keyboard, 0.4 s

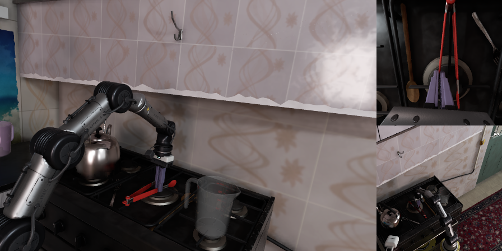R -64 454 855, -2 100 -5, -81 1 58, 3. Camera 507, 2 22 97, 99 -11 0

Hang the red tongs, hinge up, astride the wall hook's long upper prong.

> r18 q1 x3
